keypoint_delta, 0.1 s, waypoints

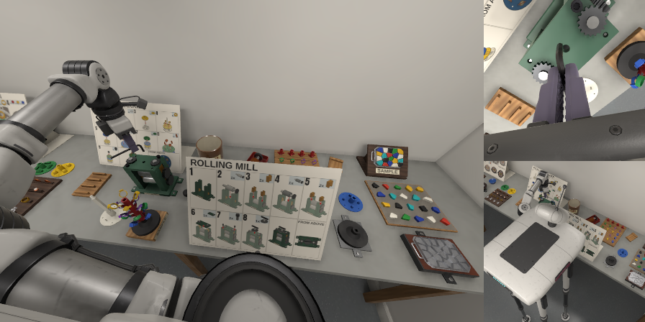R -368 358 415, 0 100 1, 73 1 -68, 5. Base. Head 9 46. Camera 1459, 0 72 70, 100 0 0

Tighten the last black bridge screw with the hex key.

R528499506501501490503501512 B500500500 E499500
